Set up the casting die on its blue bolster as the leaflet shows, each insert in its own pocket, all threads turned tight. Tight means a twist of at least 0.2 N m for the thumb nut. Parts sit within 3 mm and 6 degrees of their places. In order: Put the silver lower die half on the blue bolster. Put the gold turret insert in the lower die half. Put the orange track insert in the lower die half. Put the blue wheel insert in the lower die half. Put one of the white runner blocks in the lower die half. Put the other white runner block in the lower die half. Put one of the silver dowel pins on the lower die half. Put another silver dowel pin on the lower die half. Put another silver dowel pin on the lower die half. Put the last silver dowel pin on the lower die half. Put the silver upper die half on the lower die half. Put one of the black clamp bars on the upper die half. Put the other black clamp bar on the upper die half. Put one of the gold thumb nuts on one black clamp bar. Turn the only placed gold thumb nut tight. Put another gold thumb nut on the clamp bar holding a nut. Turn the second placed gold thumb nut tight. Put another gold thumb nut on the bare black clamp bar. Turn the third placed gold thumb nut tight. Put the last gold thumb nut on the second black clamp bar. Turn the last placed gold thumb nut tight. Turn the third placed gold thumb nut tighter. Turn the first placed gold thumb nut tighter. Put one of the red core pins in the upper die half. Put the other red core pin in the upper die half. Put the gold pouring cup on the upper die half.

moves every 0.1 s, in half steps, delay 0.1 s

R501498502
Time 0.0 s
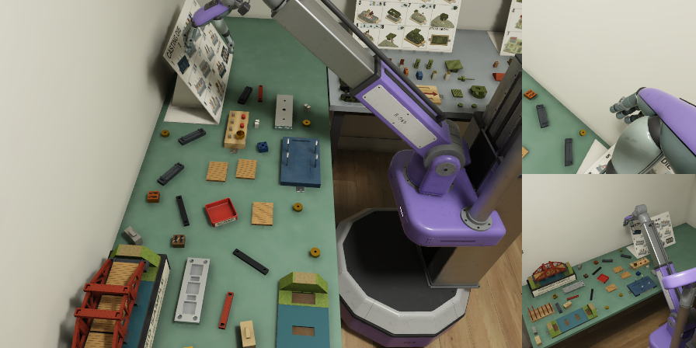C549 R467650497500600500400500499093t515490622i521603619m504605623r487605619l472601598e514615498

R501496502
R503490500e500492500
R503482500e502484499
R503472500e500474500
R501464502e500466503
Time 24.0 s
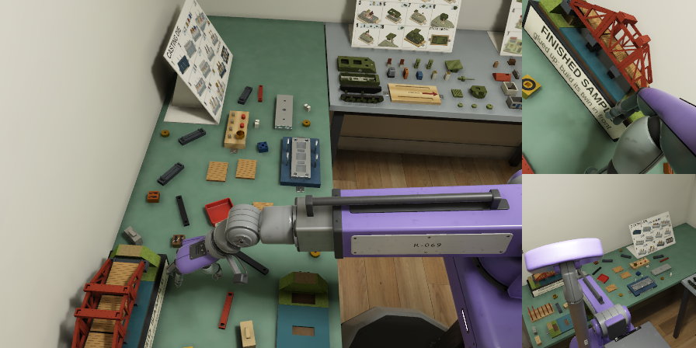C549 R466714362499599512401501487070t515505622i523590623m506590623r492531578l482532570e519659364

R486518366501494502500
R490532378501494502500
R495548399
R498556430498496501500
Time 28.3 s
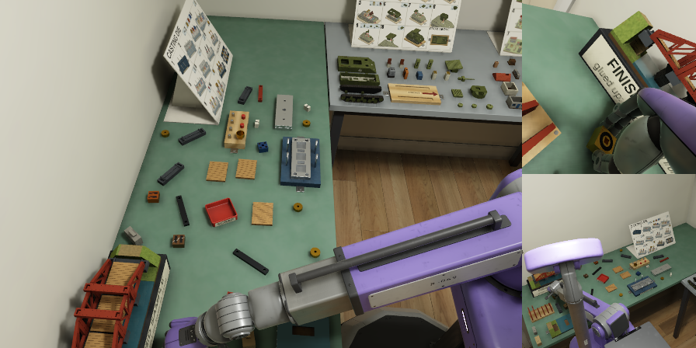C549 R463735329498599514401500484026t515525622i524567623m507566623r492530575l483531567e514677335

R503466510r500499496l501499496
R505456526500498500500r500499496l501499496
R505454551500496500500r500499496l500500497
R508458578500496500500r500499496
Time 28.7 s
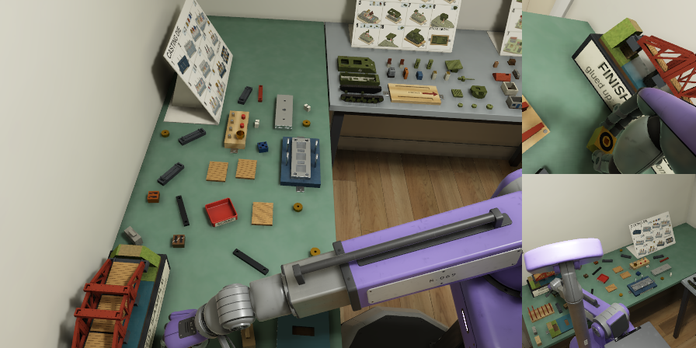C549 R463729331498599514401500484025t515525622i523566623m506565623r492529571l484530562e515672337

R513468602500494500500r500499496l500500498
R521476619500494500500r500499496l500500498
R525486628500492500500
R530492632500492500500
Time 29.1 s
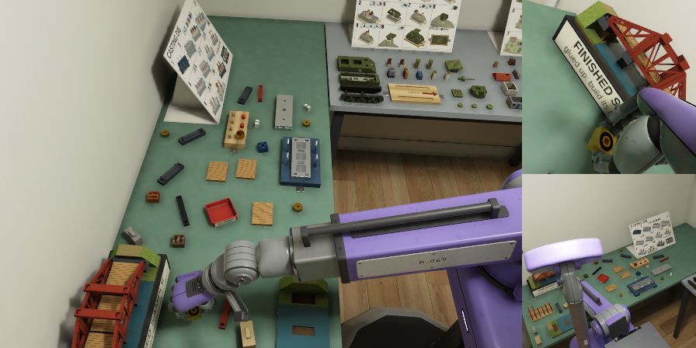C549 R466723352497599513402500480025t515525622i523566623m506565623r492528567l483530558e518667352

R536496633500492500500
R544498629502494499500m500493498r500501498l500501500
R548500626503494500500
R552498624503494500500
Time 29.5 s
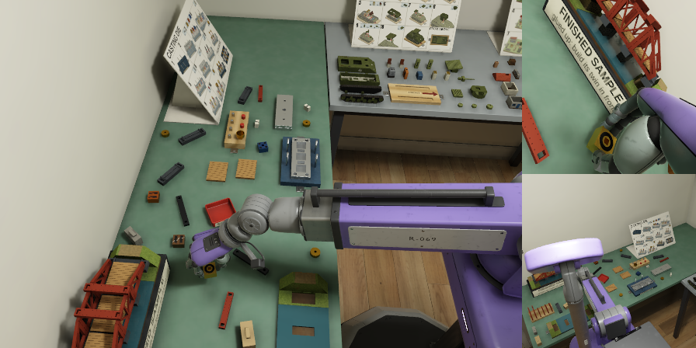C549 R472722375496599513403500475025t515525622i523566623m506565623r492528566l483530557e524666374

R556498623502492499500r499501498l501500500
R562498621502492499500
R566500616502492499500
R570500612502494499500
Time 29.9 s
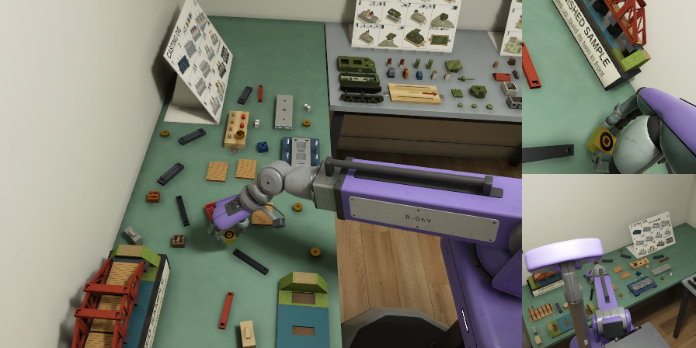C549 R484722402495599513405499469025t515525622i523566623m506566623r492529564l483531556e533666394

R569498603500494500500
R564498590502494499500
R554498572500494497500
R543500555
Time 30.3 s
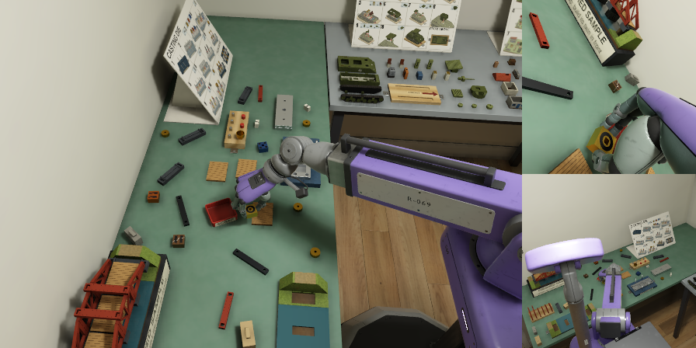C549 R496722419494599513406499466025t515525622i523566623m506566623r492529564l483531556e543666412

R530500537502498499500
R516500518
hold
hold
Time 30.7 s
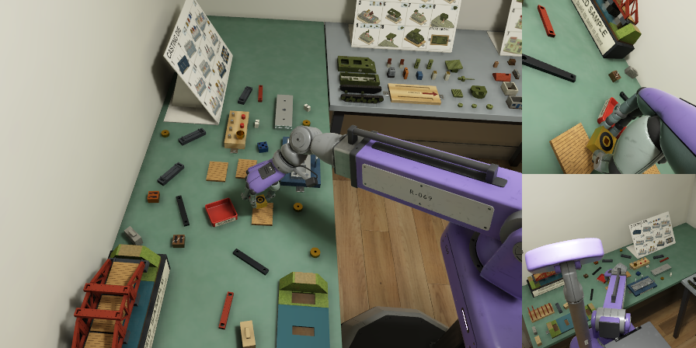C549 R502722427494599513407499464025t515525622i523566623m506566623r492529564l483531556e548666419

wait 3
R500498497
hold
R500500497
hold
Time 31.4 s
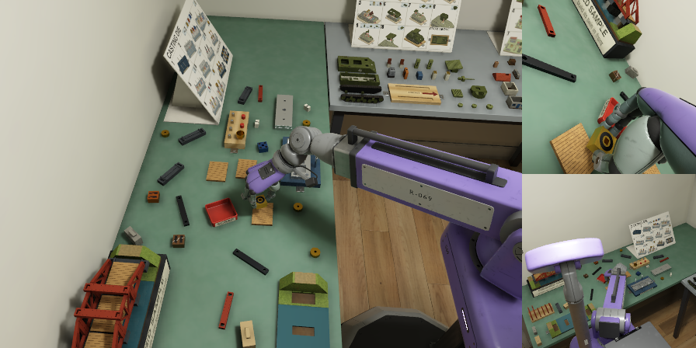C549 R502722427495599513407500464025t515525622i523566623m506566623r492529564l483531556e548666418

hold
R500498500
B503503500
B512512499
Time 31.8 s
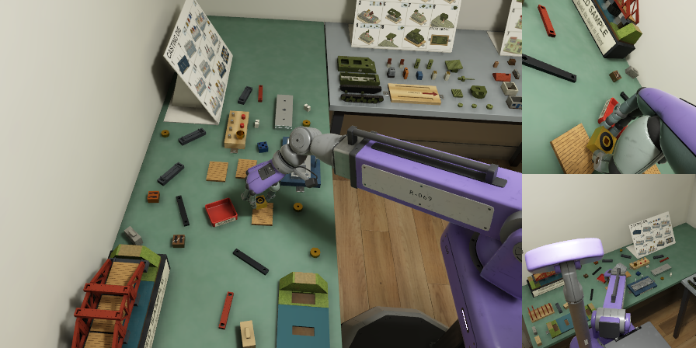C549 R502722427495599513407500464025t515525622i523566623m506566623r492529564l483531556e548666418

B522523499
B527528499
B524525499
B514515499
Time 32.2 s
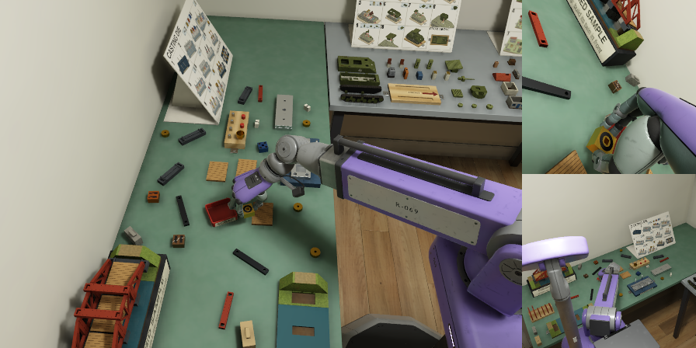C549 R492722418495599513407500464025t515525622i523566623m506566623r492529564l483531556e540666411

hold
hold
hold
hold
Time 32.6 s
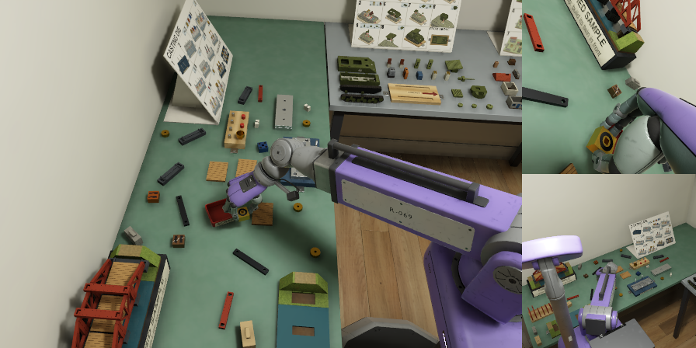C549 R491722417495599513407500464025t515525622i523566623m506566623r492529564l483531556e536666408

R513498515500504500500
R528498531500508500500
R547498550500512500500
R558498564500516500500
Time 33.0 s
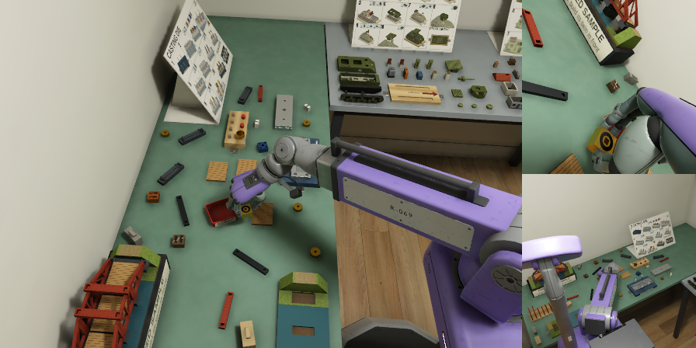C549 R494722420495599513405500467025t515525622i523566623m506566623r492529564l483531556e538666409

R571498579500520500500
R581500592500524500500
R589500601502526499500t500512497
R592500604500528497500
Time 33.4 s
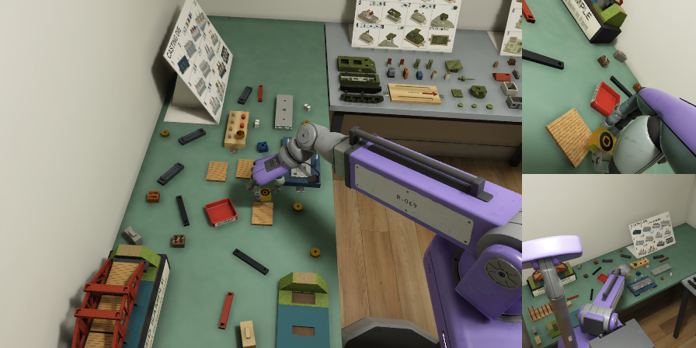C549 R508722436496599513402499481025t515525622i523566623m506566623r492529564l483531556e550666418

R589500601500526497500
R586502596502526499500
R576504586502522499500
R564506572502518499500
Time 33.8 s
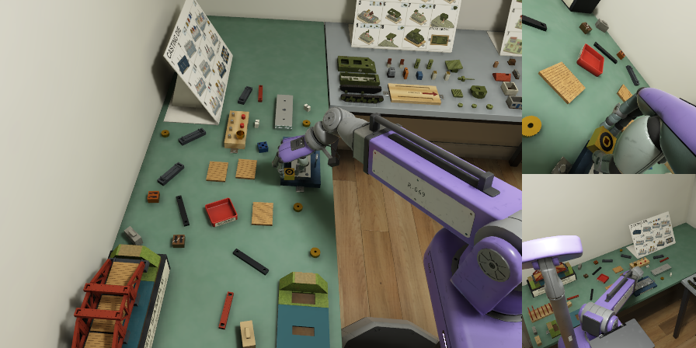C549 R525723456499599514400499498025t514525622i523566623m506566623r492529564l483531556e563666430

R546510553500514497500
R531512535502510499500
R515510517
R506506505502502499500
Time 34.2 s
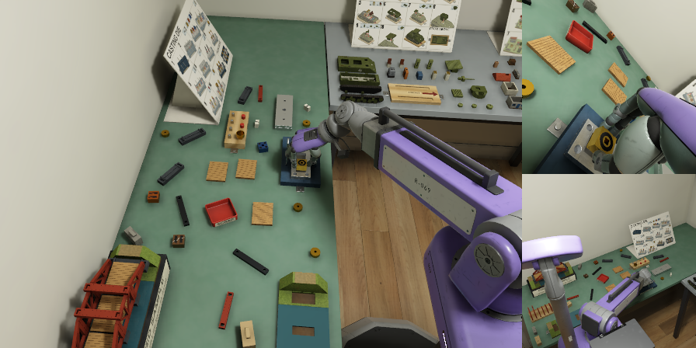C549 R533725465500599513400499506025t514525622i523566623m506566623r492529564l483531556e571668438

hold
hold
R500500500
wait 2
R497502500500498500500
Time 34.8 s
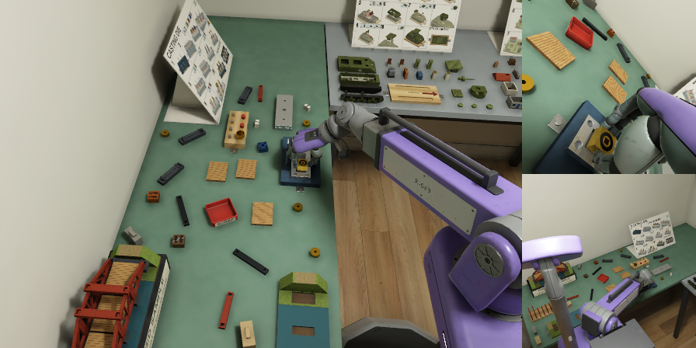C549 R534726466501599514400500507025t514525622i523566623m506566623r492529564l483531556e571669438

R496504501500494503500
R496506501
R500506500
R499506498
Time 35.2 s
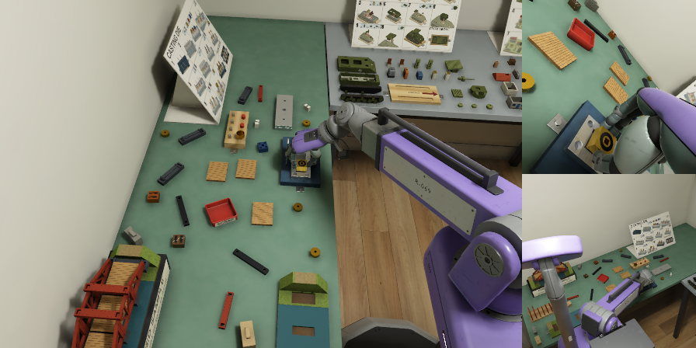C549 R533727466499599514400499505025t514525622i523566623m506566623r492529564l483531556e571670439

R500506500
R500506500
R502506499
hold
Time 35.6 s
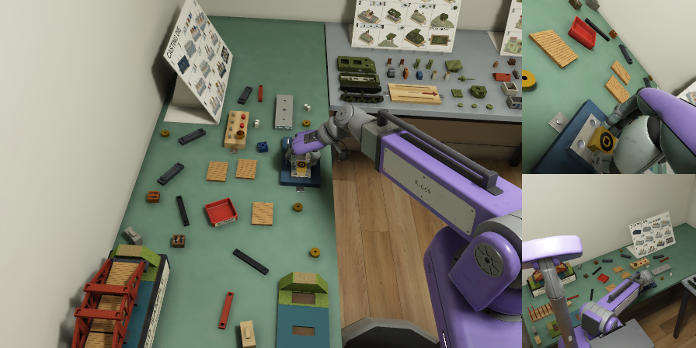C549 R533728466499599514400499505025t514525622i523566623m506566623r492529564l483531556e571671439

Rt502512497i499493498m500492497
hold
hold
Rt501506499i500497500m500496499r500500499
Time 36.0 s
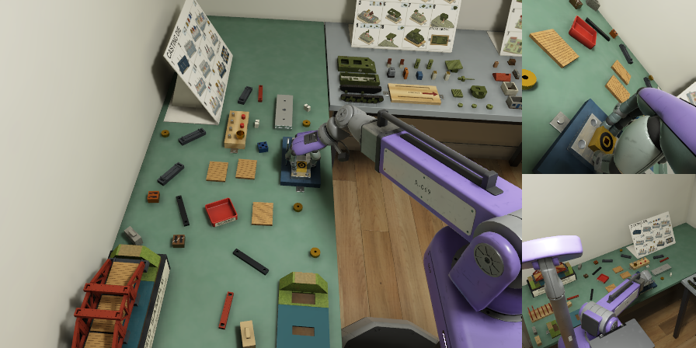C549 R533728466499599514400499505025t514525622i523566623m507566623r492529564l483531556e571671439

Rt499500500i500500501m499500500r500500501l501500500
Rt500499500i500501500m500501500r499500500l499500500
Ri500501500m500501500r500500499l499500500
Rt500499500m500501500r500500499l501500500
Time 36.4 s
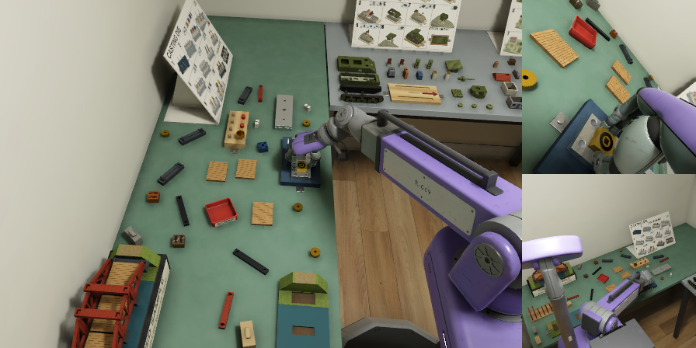C549 R534728466499599514400499505028t514524622i524567623m506567624r492529565l483531556e571671439

Rt500498500i500501500l501500500
Rt500494500i500505500m500505500r500500501l501500501
Rt501490499i500508499m500510499r500501507l500499505
Rt501490499i500509499r500501506l500500509
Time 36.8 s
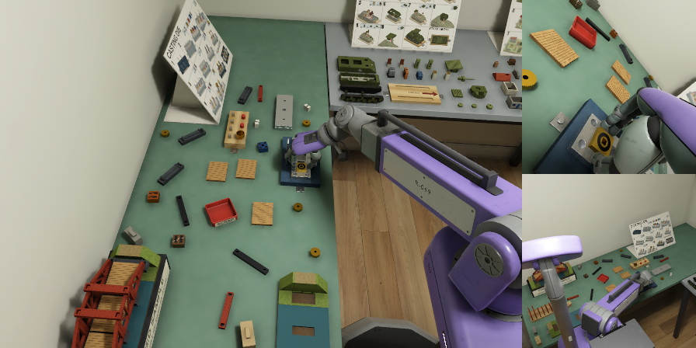C549 R534728466499599514400499505034t514521622i524571624m506570624r492529565l483531556e571671439

Rt501493500i500505500l500500508
Rt500500501i500502500r499501503l500502508
Rt500503501r499501503
Rt500504500r499501503l500502505
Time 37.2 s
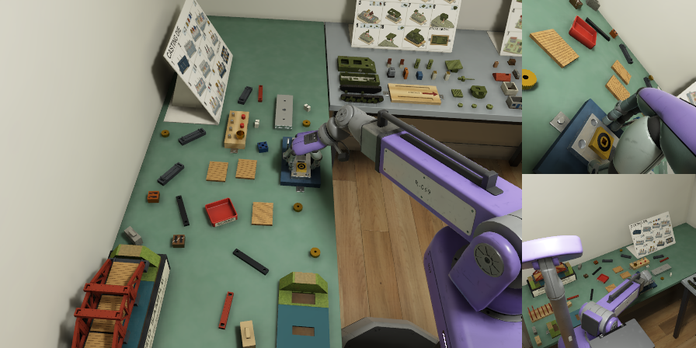C549 R534728466499599514400499505048t515514622i524577623m506578623r492530573l482531566e571671439

Rr500501503l500501503
R496490498500502500500
R491476494500504500500r500500502l500501502
R471472484498512501500
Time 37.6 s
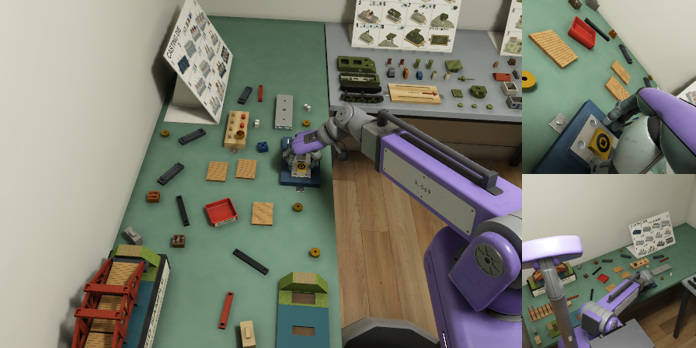C549 R533727466499599514400499505045t515517622i524577623m506578623r491532577l482532569e571671439

R441480467496524501500
R410492452494538499500l501500501
R387496444493548500500
R373496442492554503500
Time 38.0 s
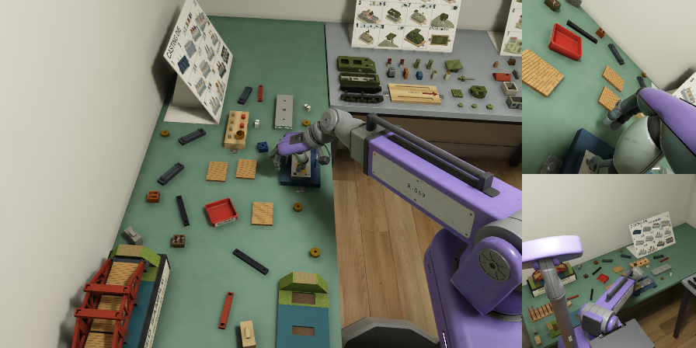C549 R521724459502599510403500524045t515517622i524577623m506578623r491531578l482532570e562668432

R365496445494556505500
R363498449494556505500
R360498455495556506500
R359498460495556506500
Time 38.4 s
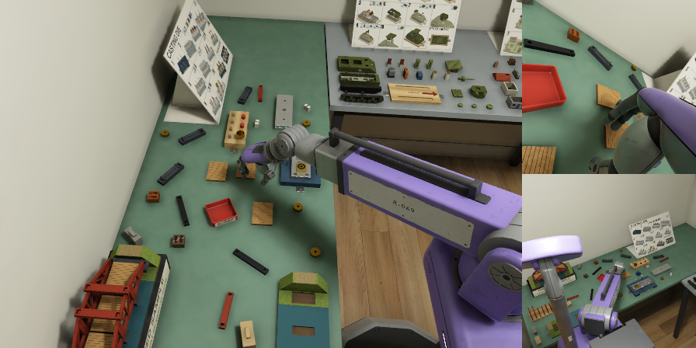C549 R495724449503600504418500558045t515517622i524577623m506578623r491531578l482532570e539667418

R358500466495558506500
R358500473494558509500
R360498479496558511500
R359498485497556510500
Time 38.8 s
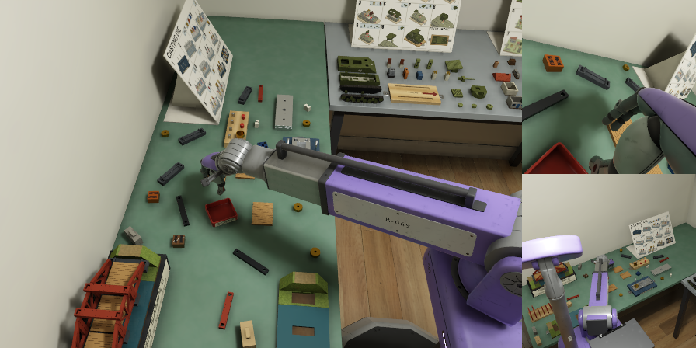C549 R467724442500600500446500584045t515517622i524577623m506578623r491531578l482532570e509668409

R357502489496556508500
R365506495498552507500
R380510499499548508500
R404516501500538507500
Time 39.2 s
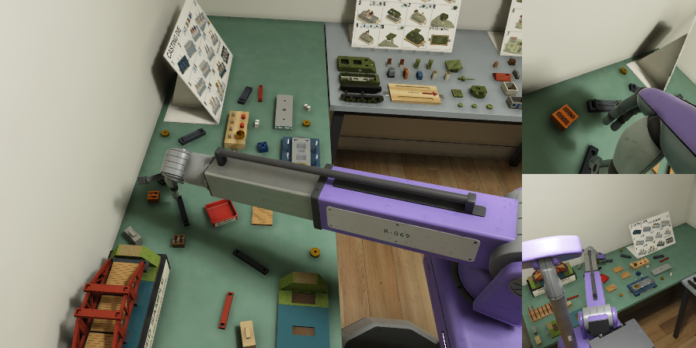C549 R439725441495600499480500598045t515517622i524577623m506578623r491531578l482532570e477670405

R432524503499526506500
R460522503500516503500
R483512500
hold
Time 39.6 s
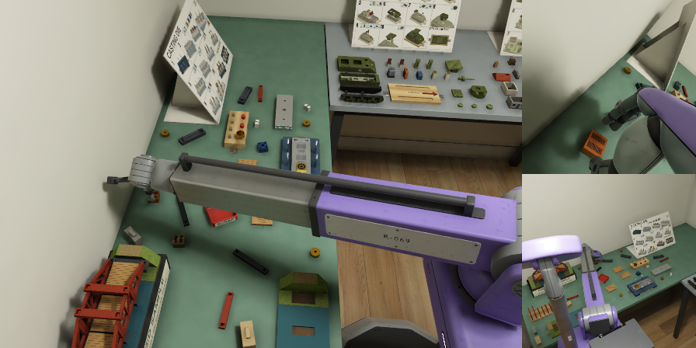C549 R426730441492600500498500600045t515517622i524577623m506578623r491531578l482532570e458674405

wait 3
R503498500
R504496502
hold
hold
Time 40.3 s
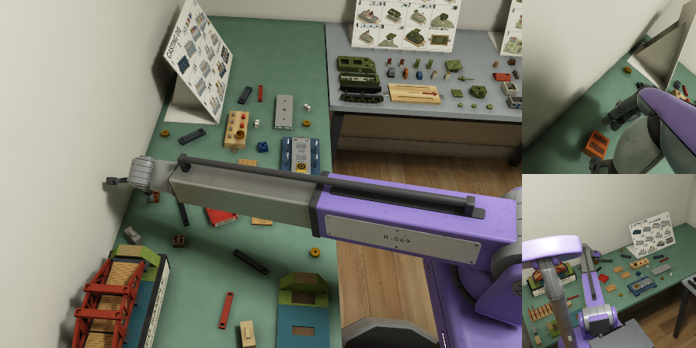C549 R426730441492600500498500600045t515517622i524577623m506578623r491531578l482532570e458675404

R503498500
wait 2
R500512497
R499524496501498502500
R500526497
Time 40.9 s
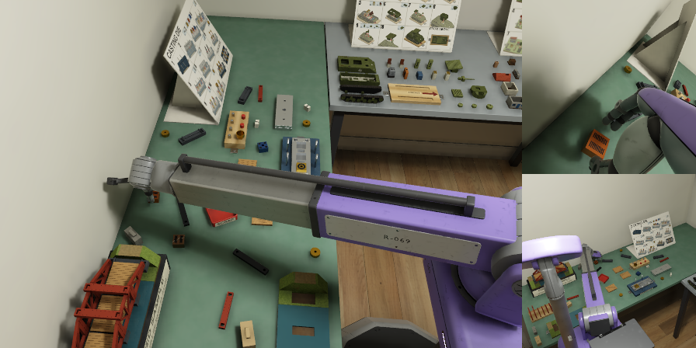C549 R426730441492600500498500600045t515517622i524577623m506578623r491531578l482532570e458675405

R502518499
R501508502
hold
R503498500
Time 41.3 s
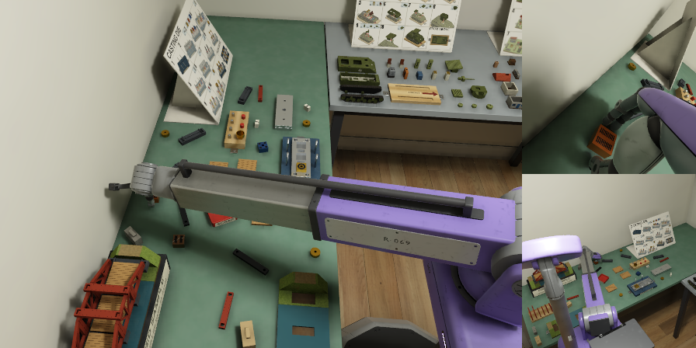C549 R426735441491600500497500600045t515517622i524577623m506578623r491531578l482532570e458679404

hold
R502498499
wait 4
Rt500503500i500496500m500497500
Rt500504500i500495500m500495500
Rt500504500i500495500
R502498499t500504500i500495500m500495500
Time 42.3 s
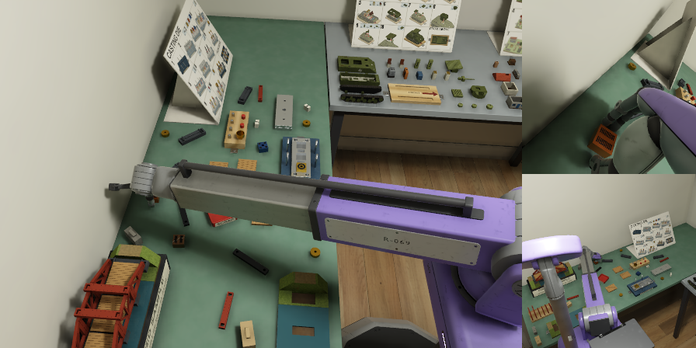C549 R426735441491600500497500600040t515519622i524574623m506576623r491531578l482532570e458679404

Rt500504500i500495500m500495500
Ri500495500m500495500
Rt500504500i500494500m500495500
Rt500504500i500494500m500495500
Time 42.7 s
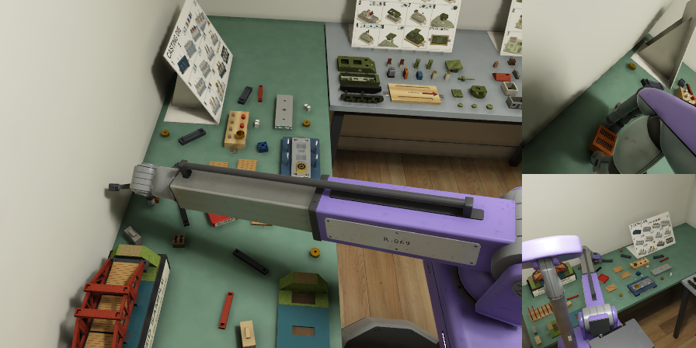C549 R426735441491600500497500600030t515524622i524568623m506569623r491531578l482532570e458679404

Rt500499500i500499500m500495500
Rt500504499i500497499m500499499
Rt501509498i499495499m500498499r500499497l501500498
Rt501515496i499493498m500497498r500499496l501499496
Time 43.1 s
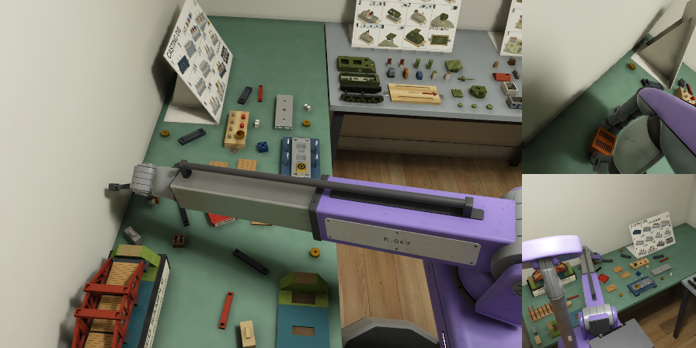C549 R426735441491600500497500600028t515523622i524566623m506566623r491531578l482532570e458679404

R501490502m500495498r500499496l502499496
R501478502i499492498m499494498r500499496l502499496
R504462502500498500500i499492499r500499496l502500496
R511446504500496500500r500499496l501499496
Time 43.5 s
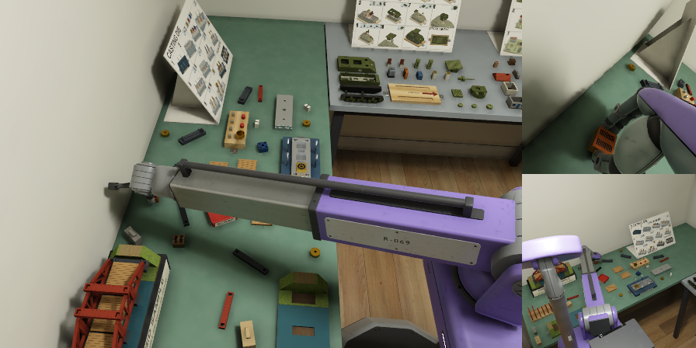C549 R426733441491600500497500600026t515525622i524565623m507567623r492530574l483531566e458678404

R525434514500492500500r500499496l501499496
R543426528500484500500r500499496l500499496
R567430543500472500500
R588442559500462500500r500499496
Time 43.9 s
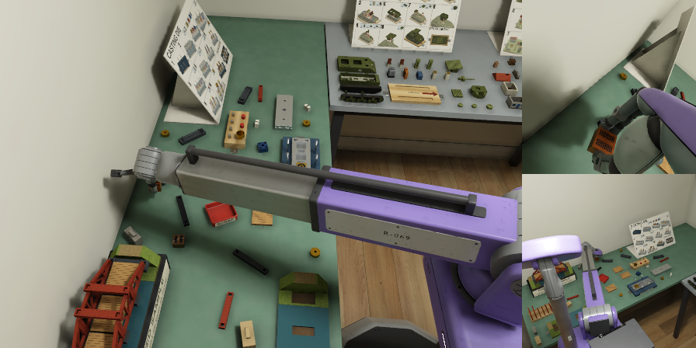C549 R430722443491600500491500600025t515525622i524565623m506566622r492529570l484530560e463668407

R606460566498456501500r500500496l500501498
R616476566498454501500
R622486564501452502500
R624494560501452502500r500500497
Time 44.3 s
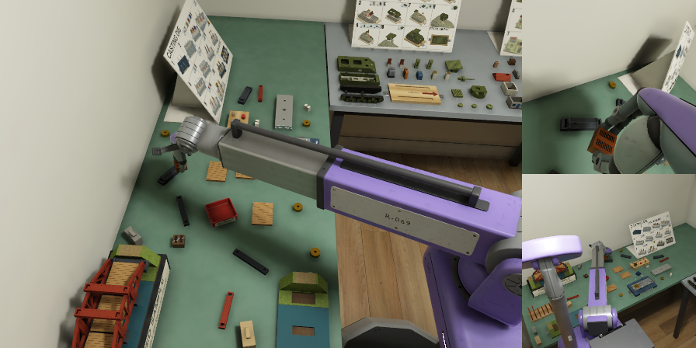C549 R449714455492600496464500593025t515525622i524565623m506566622r492528566l483531557e488660419

R626496556500450500500
R628498552500450500500
R629498546502450499500
R628500542502450499500
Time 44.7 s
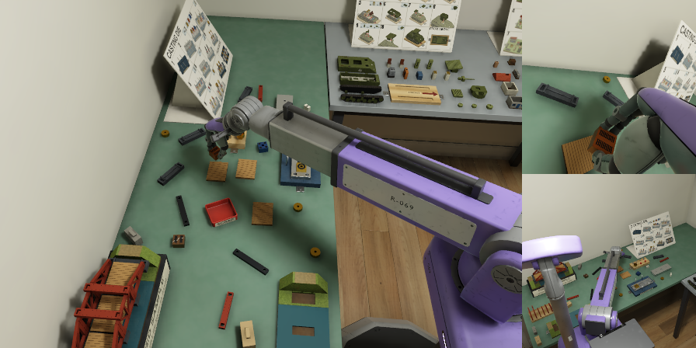C549 R473713466493600494435500576025t515525622i524565623m506566622r492528565l483531557e516659433

R630500538500450500500
R632500534500450500500
R633500529500450500500
R634500523499450498500
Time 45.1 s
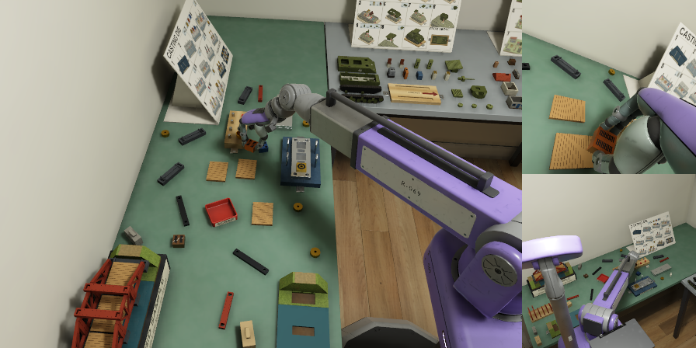C549 R499713474494600493414499551025t515525622i524565623m506566622r492528565l483531557e541660446

R631504520499452498500
R628510515499454498500
R607526510499460498500
R576546506499472498500
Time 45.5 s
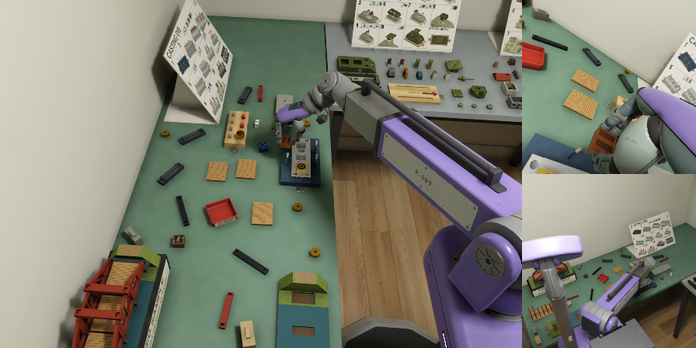C549 R524714478496600492402498521025t515525622i524565623m506566622r492528565l483531557e564660457

R543556501498482497500
R517554500
R504538499
hold
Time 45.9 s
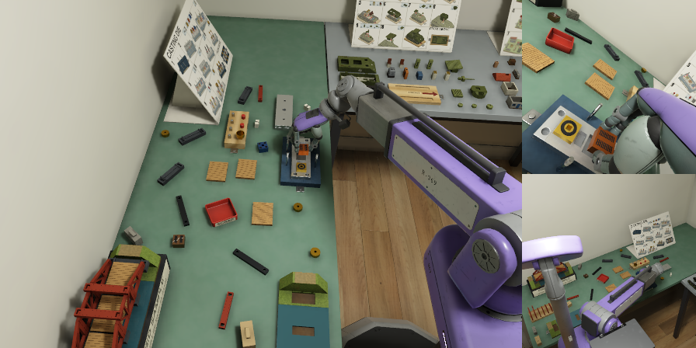C549 R535722479498600491400498507025t515525622i524565623m506566622r492528565l483531557e572668462

R499504498
hold
hold
hold
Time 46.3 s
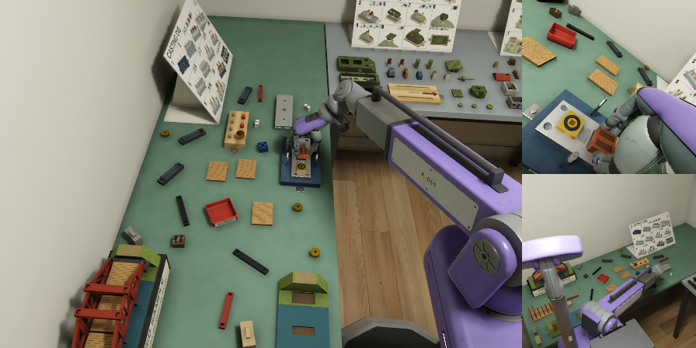C549 R535726479499600491400499507025t515525622i524565623m506566622r492528565l483531557e572670462

hold
R497498500498506501500
R494498499497512502500
R496500498
R499502498
